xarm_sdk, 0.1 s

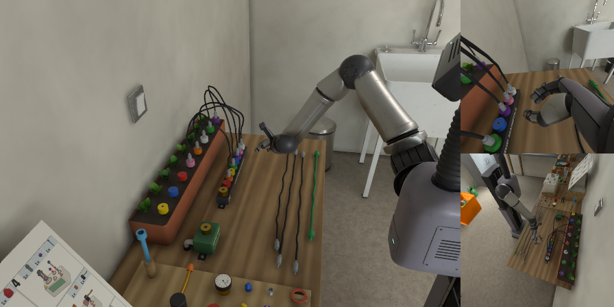R 511 -441 107, 77 -19 -61, -33 -93 -13, 22, tips 13 22 104, 20 56 105, 5 56 105, -8 34 55. Base. Camera 325 628 808, 23 -80 -56, -97 -24 -5
arm.set_servo_cartesian([511.0, -441.0, 106.6, -167.9, -51.3, -29.3])
arm.set_gripper_position(230)
arm.move_thumb(12.7, 21.9, 104.1)
arm.move_index(19.9, 56.2, 105.5)
arm.move_middle(5.4, 56.3, 104.9)
arm.move_ring(-8.1, 33.6, 55.5)
base.move(0.0, 0.0, 0.0)

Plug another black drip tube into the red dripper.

arm.set_servo_cartesian([488.0, -372.4, 105.2, -162.1, -45.8, -46.9])
arm.set_gripper_position(229)
arm.move_thumb(12.2, 21.4, 104.1)
arm.move_index(19.9, 56.9, 105.4)
arm.move_middle(5.3, 56.5, 105.0)
arm.move_ring(-8.1, 33.6, 55.6)
